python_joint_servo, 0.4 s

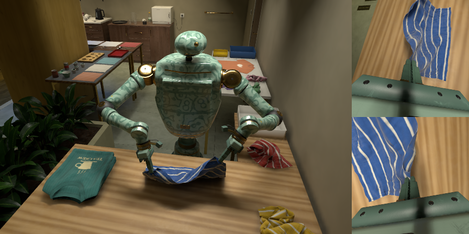R joints 62 41 -74 106 85 -83 -7, 475 -129 961, 23 27 -93, 97 1 24, 2. L joints 27 53 -25 121 100 -89 -28, 430 208 1038, 28 -53 -80, -94 1 -33, 2. Torso joints 414. Base. Camera 1337 131 1801, -85 -13 -51, -15 99 0
right.servo_j([1.079, 0.716, -1.297, 1.842, 1.481, -1.442, -0.123])
right.gripper.move(0.002)
left.servo_j([0.478, 0.918, -0.436, 2.110, 1.749, -1.558, -0.480])
left.gripper.move(0.002)
torso.move(0.414)
base.move(0.000, 0.000, 0.000)

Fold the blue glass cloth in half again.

right.servo_j([1.105, 0.844, -1.205, 1.961, 1.487, -1.360, -0.215])
right.gripper.move(0.001)
left.servo_j([0.603, 0.873, -0.450, 2.086, 1.703, -1.582, -0.473])
left.gripper.move(0.000)
